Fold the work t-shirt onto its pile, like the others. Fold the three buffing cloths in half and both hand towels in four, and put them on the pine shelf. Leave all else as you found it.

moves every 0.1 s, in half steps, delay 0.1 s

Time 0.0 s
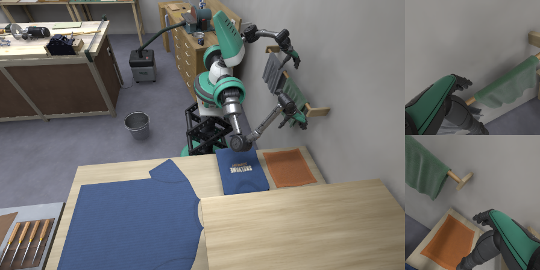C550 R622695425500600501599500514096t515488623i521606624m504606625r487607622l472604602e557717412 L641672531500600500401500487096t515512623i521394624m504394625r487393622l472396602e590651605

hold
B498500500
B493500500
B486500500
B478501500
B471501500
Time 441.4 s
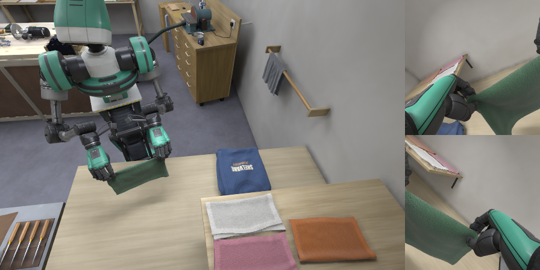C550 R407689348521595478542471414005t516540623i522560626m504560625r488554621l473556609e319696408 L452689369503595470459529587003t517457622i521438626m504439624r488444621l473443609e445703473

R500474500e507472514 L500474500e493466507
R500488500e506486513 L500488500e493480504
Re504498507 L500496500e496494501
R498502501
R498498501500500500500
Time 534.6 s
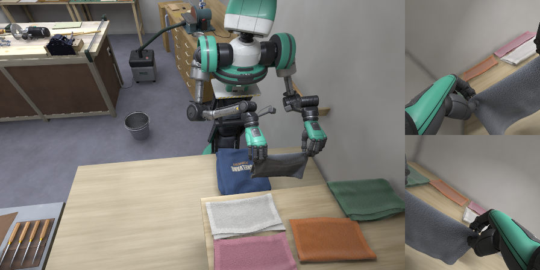C550 R565673360514592465513463408004t515543622i523562626m504561625r487555621l473557609e496687441 L615674367495592462487537592002t519457623i521439626m504442626r487448622l472446610e637692469

R543456481489500498500e509460458 L543456481489500498500
R540454476489500498500e512460463 L540454476487500499500
R530452469486500497500e508462468 L531452470484500498500
R519452464483500497500e497460471 L520452465482500498500
R509454458481500496500e494468476 L511456459482500498500
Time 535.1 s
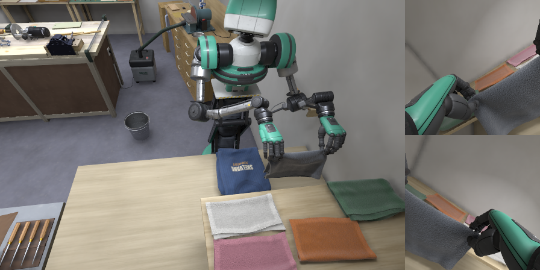C550 R575661353516588454512453413004t515543621i523563626m504561625r487555621l473557609e499677430 L625661360496587451488548587002t519457622i521439626m504441626r487448622l472446610e641687466

R504458452479500497500 L505458453480500499500
R504464447480500499500 L505464449480500499500
R505466446482500498500 L507468445481500496500
R506474443481500496500e502478489 L508476442481500496500
R507484441479498497500e495470484 L509482441480498499500
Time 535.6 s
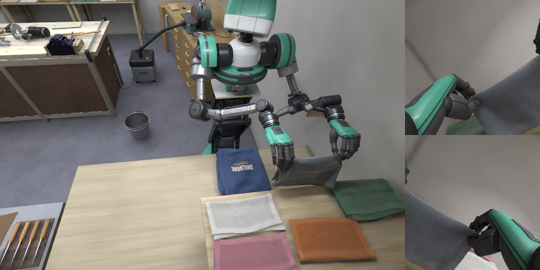C550 R578651339517578440510438422004t516544621i523563626m504561625r487555621l473557609e500670425 L627651345498578437490562578002t519457622i521439626m504441626r487448622l472446610e640683459

R504490437482500498500e500472486 L508490440482498498500
R504498437486500497500e514482488 L506498436484500498500
R506502436486500497500e523486492 L508500435486500500500
R508504435486500497500 L509502437487500499500
R509502437487500499500 L512502437487500499500i499520492
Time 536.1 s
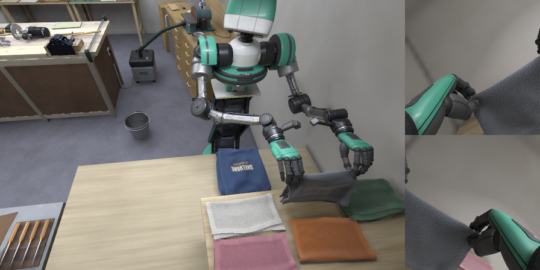C550 R580649321519569430509427432003t516544621i523563626m504561625r487555621l473557609e503663421 L629649327499568427491573568001t519456622i521438626m504441626r487448622l472446610e637678452

R505504439487500499500 L510504439487498499500
R503502450489500498500 L506504451490498499500
R501504466 L504504466492500498500
R501502483496500498500 L501502483
R499500496497500499500 L501498497
